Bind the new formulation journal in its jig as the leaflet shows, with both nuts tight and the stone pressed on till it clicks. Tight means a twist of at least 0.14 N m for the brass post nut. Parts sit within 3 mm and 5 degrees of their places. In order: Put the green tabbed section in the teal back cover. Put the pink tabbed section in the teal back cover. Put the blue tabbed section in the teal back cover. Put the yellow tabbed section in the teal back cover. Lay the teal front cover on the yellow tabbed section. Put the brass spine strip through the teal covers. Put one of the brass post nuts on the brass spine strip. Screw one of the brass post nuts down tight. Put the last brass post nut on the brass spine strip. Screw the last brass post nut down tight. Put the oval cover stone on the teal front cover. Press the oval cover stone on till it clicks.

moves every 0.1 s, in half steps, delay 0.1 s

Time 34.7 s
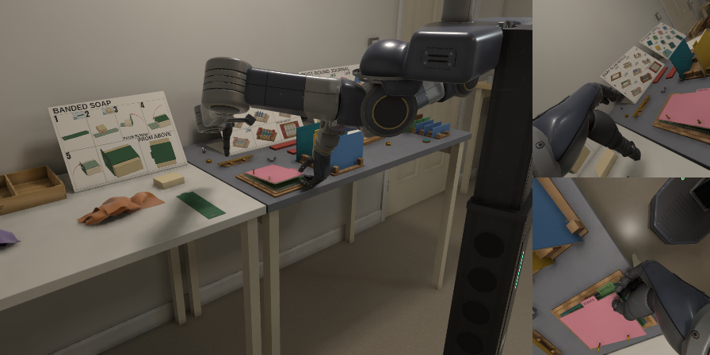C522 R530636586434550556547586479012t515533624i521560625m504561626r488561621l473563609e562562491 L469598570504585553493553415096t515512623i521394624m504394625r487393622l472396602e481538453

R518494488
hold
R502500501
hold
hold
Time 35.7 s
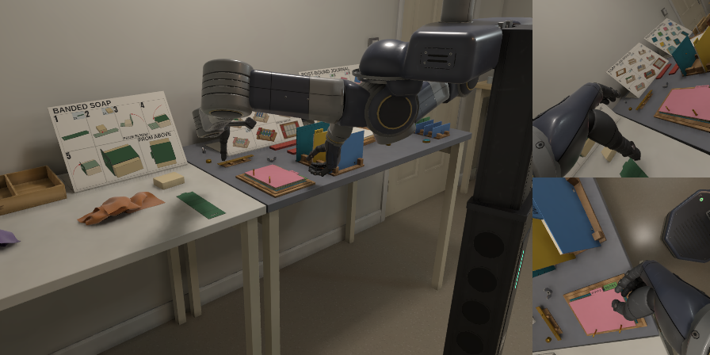C522 R536623587425544549552585504012t515533624i521560625m504561626r488561621l473563609e568564484 L467597556500585553500553415096t515512623i521394624m504394625r487393622l472396602e482537441

R532412528538458492500 L487490395500486500500
R536416534538458492500 L486490397500486500500
R542422541537458494500 L488490398500486500500
R551434549537458494500 L488490398500486500500
R561446557540458493500 L487492395501484498500
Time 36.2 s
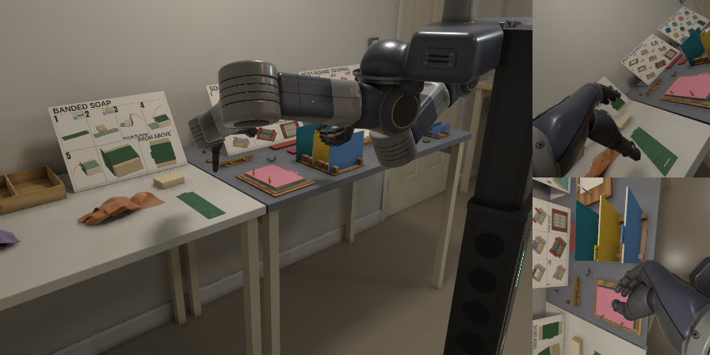C522 R545599595411536530546571553012t515533624i521560625m504561626r488561621l473563609e571578487 L462594526492584553512554417096t515512623i521394624m504394625r487393622l472396602e492535414

R569462563540456493500 L487492395501484498500
R572478567540456493500 L488490398500486500500
R572490567537458494500 L488490402500486500500
R569496563535460493500 L490490405500486500500
R569498563535462493500 L489492416500490500500
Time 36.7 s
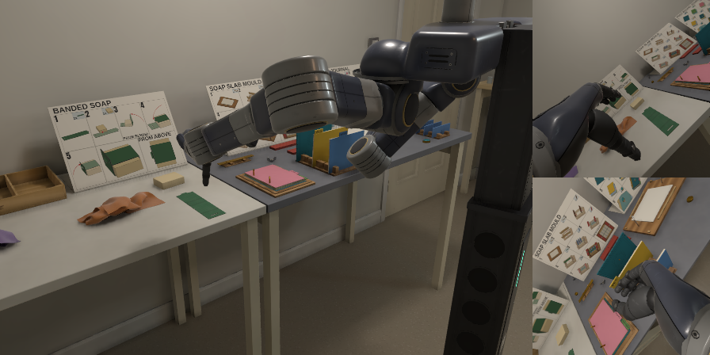C522 R563592611407537505522542588012t515533624i521560625m504561626r488562621l473563609e568600525 L457592498484584553524555420096t515512623i521394624m504394625r487393622l472396602e510531395

R569498563535462495500 L491494432500492500500
R570500566537460494500 L494496456498494499500
R574504567537460494500e555496624 L499496482
R572518567537460494500e570500603
R565536562540460493500e590518570 L504498502500500500500
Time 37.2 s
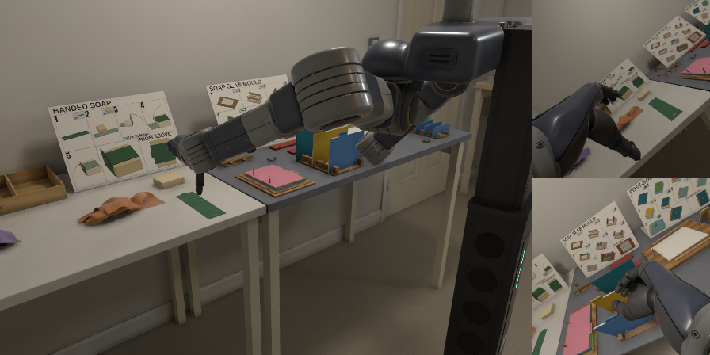C522 R582593628412545483486509599012t515533624i521560625m504561626r488562621l473563609e581605562 L455591485482584551529554421096t515512623i521394624m504394625r487393622l472396602e520529390

R548552541535464493500e587530530
R523560518528472494500e569532496 L503498499
R507556505519482497500e549530477
R501546498509494499500e528524475
R501530498
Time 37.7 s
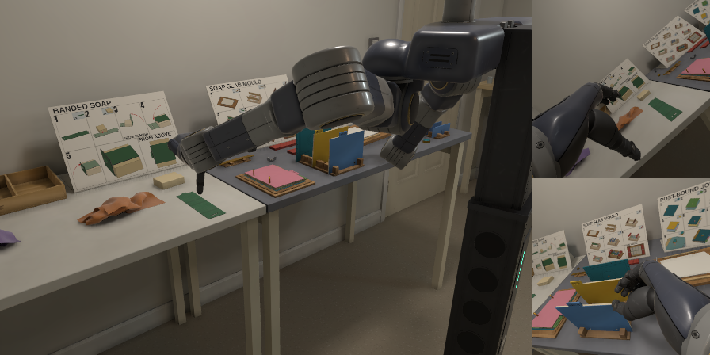C522 R590608635421555472458486590012t515533624i521560625m504561626r488562621l473563609e601612569 L456591485482584551529554421096t515512623i521394624m504394625r487393622l472396602e520529390

hold
R502502501
hold
R503500499
R500504496
R495512491
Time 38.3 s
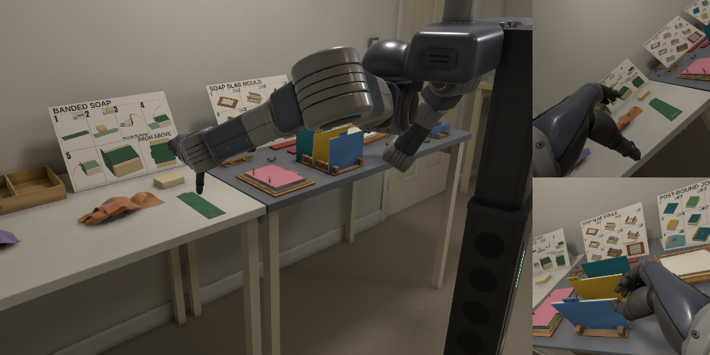C522 R590611635421555474459485590012t515533624i521560625m504561626r488562621l473563609e602614567 L455591485482584551529554421096t515512623i521394624m504394625r487393622l472396602e520529390

R489514489
R487514488
R487514488
R486512488
R491508490
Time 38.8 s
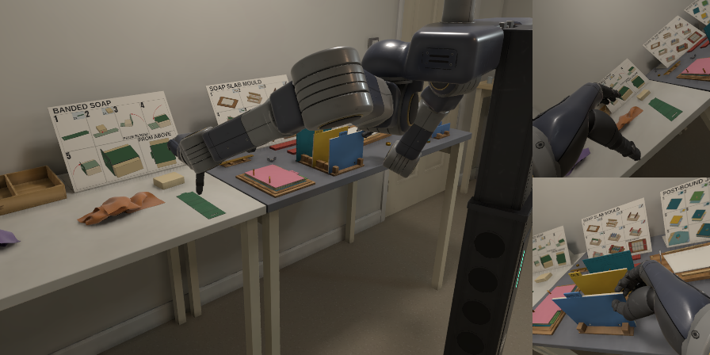C522 R586615632421556473459485590012t515533624i521560625m504561626r488562621l473563609e602616562 L455591485482584551529554421096t515512623i521394624m504394625r487393622l472396602e520529390

R498504495
hold
hold
Rm500499500l500499500 L503500503
Rt500504500i500495500m500494500r500496500l500495500 L505502524500504500500
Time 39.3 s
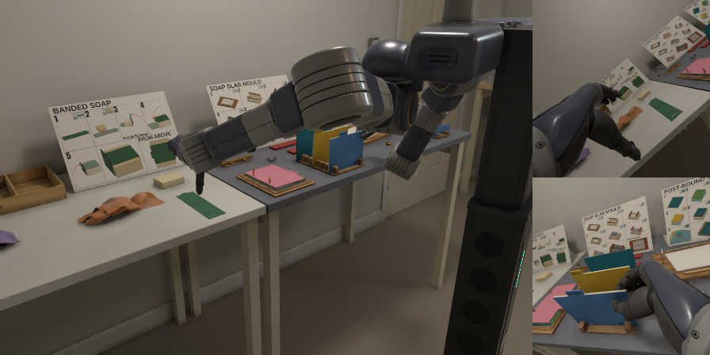C522 R585616631421556474459485590012t515533624i521560625m504561626r488562621l473563609e602617559 L455591485482584551529554421096t515512623i521394624m504394625r487393622l472396602e520529390

L509502547500506500500
Rt500504500i500495500m500494500r500496500l500495500 L512504570500510500500
R502496501t500504500i500495500m500494500r500496500l500495500 L516506587500512500500
R502478501t500499500i500495500m500499499r500496500l500495500 L516506593499512502500
R501460498497500501500t500508497i500496498m501498498r500492500l500495500 L516506593499514502500
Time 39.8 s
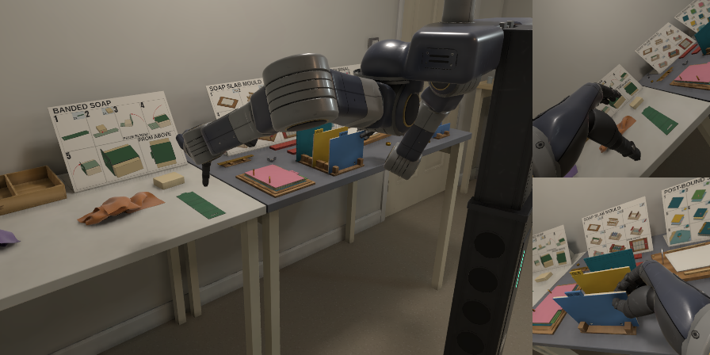C522 R585615631421556473459485590003t515536625i521554626m504554626r488556621l472556609e602617560 L458593503486584552522554419096t515512623i521394624m504394625r487393622l472396602e510531396

R501448498490506504500t502517493i500494496m501497497 L516506591500514500500
R501446498484512507500t503524490i499492495m501494497r500497499 L516506591500512500500
R491452490479514509500r501495498e500502494 L516506591500512500500
R480460481474518511500t503521492r501495498e504510476 L518506592500514500500
R471470475471520512500t503520492i500490496r501495498 L518506592500514500500
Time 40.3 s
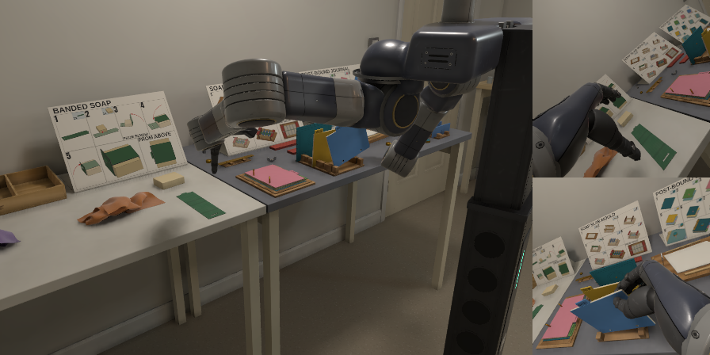C522 R583602630416548474468496595000t515539623i520553625m505554625r487554622l472552609e601615562 L462595529493585553511553416096t515512623i521394624m504394625r487393622l472396602e494534412

R462482471471518512500i500491497r501494497l500498499 L516506593500512500500
R454494466469518513500t504522491i500494498m500495498l498497499 L514508592502512501500
R447504461466518514500t503524491i499493497r501495498l497497499 L512508591501514503500
R438512457464516513500l494498500 L508510590500514500500
R432520455462516513500t502527490m500497498 L507510587500512500500
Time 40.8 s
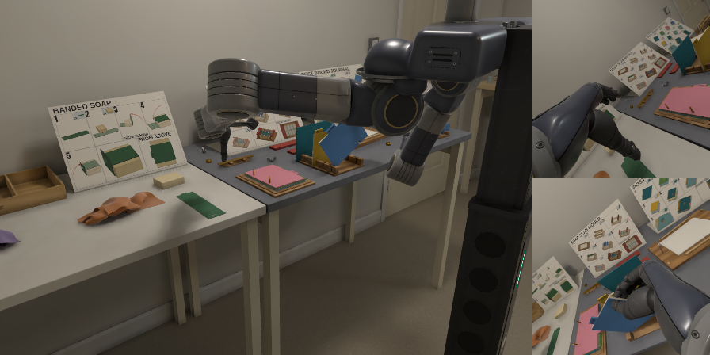C522 R576595624407533482487515598003t515531625i520547623m505551624r488555623l488555607e601619551 L468597556500585553499553415096t515512623i521394624m504394625r487393622l472396602e483537436

R431526457461518512500l481499504 L506508576500510500500
R434530460461518512500r500494497l475500506 L504506558500508500500
R438536461461518512500t503531489l470500509 L502504531
R434542462461518512500r500494497l468502511
R492502503500500500500
